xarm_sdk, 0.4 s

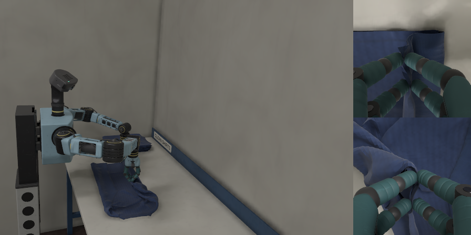R 425 -191 924, 1 0 -100, -97 24 -1, 0, tips 18 -2 130, 19 12 131, -19 7 129, -19 -8 129. L 488 231 856, 1 0 -100, 100 -4 1, 0, tips 18 -1 130, 19 -16 130, -19 -10 132, -19 6 132. Base. Camera -43 -1719 1750, 41 87 -27, 91 -40 9
right.set_servo_cartesian([424.9, -190.9, 924.0, -179.3, 0.0, -104.2])
right.set_gripper_position(0)
right.move_thumb(18.1, -2.0, 129.7)
right.move_index(18.6, 12.0, 130.8)
right.move_middle(-18.6, 7.2, 128.9)
right.move_ring(-18.6, -8.3, 128.6)
left.set_servo_cartesian([488.1, 231.0, 856.0, 179.7, -0.1, 87.9])
left.set_gripper_position(0)
left.move_thumb(18.4, -0.7, 130.2)
left.move_index(18.6, -16.5, 130.0)
left.move_middle(-18.6, -9.8, 132.0)
left.move_ring(-18.6, 5.5, 132.1)
base.move(0.0, 0.0, 0.0)

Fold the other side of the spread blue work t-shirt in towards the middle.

right.set_servo_cartesian([408.6, -190.8, 901.1, -176.0, 0.6, -107.4])
right.move_thumb(18.2, 13.1, 121.0)
right.move_index(18.6, -13.2, 117.5)
right.move_middle(-18.6, -12.2, 117.8)
right.move_ring(-18.6, 10.7, 118.6)
left.set_servo_cartesian([485.3, 230.6, 850.2, 176.5, 0.0, 87.9])
left.move_thumb(18.5, -15.2, 121.7)
left.move_index(18.6, 7.0, 119.5)
left.move_middle(-18.6, 19.1, 115.9)
left.move_ring(-18.6, -20.8, 115.9)
base.move(0.1, 0.0, 0.0)
